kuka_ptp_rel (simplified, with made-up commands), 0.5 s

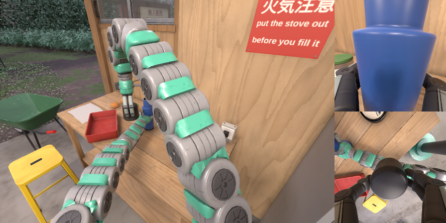R joints -2 11 -2 8 4 38 -158, 642 -148 363, 0 0 -100, -96 27 0, 65, tips 0 -44 145, 12 38 146, -12 37 146. L joints -28 30 0 6 -31 -9 119, 953 -346 129, 75 -66 0, -66 -75 0, 69, tips 0 48 146, 12 -38 147, -12 -38 147. Camera 31 -40 715, 77 -38 -52, -44 -90 0

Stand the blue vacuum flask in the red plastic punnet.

R: GRIP(49.8)
L: PTP_REL {A1 1.77, A2 0.83, A3 -1.30, A4 -1.38, A5 -1.77, A6 1.01, A7 2.21}
L: GRIP(31.8)
L: SET_thumb({thumb_x 0.0, thumb_y -16.2, thumb_z 0.0})
L: SET_index({index_x 0.0, index_y 18.2, index_z 0.1})
L: SET_middle({middle_x 0.0, middle_y 5.2, middle_z -0.9})
